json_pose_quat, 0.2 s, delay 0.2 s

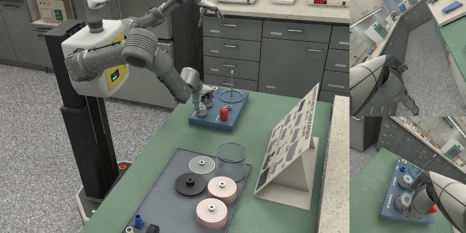R 532 -5 83, -2 0 -100, 38 92 -1, 26, tips 14 21 134, 16 78 135, 7 48 68, -11 46 61. L 443 539 275, -1 -1 -100, -93 -36 1, 104, tips 9 10 133, 25 -112 135, 7 -113 135, -11 -113 131. Base. Camera 888 -1304 954, -29 77 -56, 95 31 -7
{"right": {"position": [0.532, -0.005, 0.083], "rotation": [0.008, -0.195, -0.981, 0.001], "gripper": 0.026, "thumb": [0.014, 0.021, 0.134], "index": [0.016, 0.078, 0.135], "middle": [0.007, 0.048, 0.068], "ring": [-0.011, 0.046, 0.061]}, "left": {"position": [0.443, 0.539, 0.275], "rotation": [0.004, 0.825, -0.565, -0.001], "gripper": 0.104, "thumb": [0.009, 0.010, 0.133], "index": [0.025, -0.112, 0.135], "middle": [0.007, -0.113, 0.135], "ring": [-0.011, -0.113, 0.131]}, "base": [0.000, 0.000, 0.000]}

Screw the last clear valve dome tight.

{"right": {"position": [0.531, -0.004, 0.082], "rotation": [0.002, -0.581, -0.814, 0.000], "gripper": 0.012, "thumb": [0.016, 0.045, 0.129], "index": [0.019, 0.056, 0.129], "ring": [-0.012, 0.047, 0.060]}, "left": {"position": [0.443, 0.540, 0.275]}, "base": [0.000, 0.000, -0.001]}
